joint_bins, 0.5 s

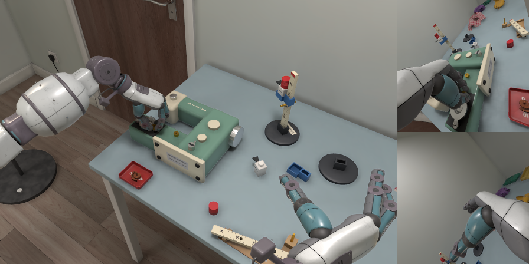R joints 100 37 -32 139 9 -103 126, 710 -155 450, 87 47 -15, 49 -86 13, 119, tips 21 -14 152, 30 130 154, 6 130 155. L joints 116 57 -68 70 104 -69 -39, 889 434 105, 2 -2 -100, -66 75 -3, 4, tips 27 -44 153, 34 -69 154, 9 -68 153. Torso joints 267. Base. Camera 314 -179 931, 55 41 -72, 58 -82 -2

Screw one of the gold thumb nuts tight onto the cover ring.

128 128 128 128 128 128 128 255 128 128 128 128 128 128 128 128 128 129 128 128 128 128 127 128 13 131 149 136 131 116 132 129 120 132 128 128 128 128
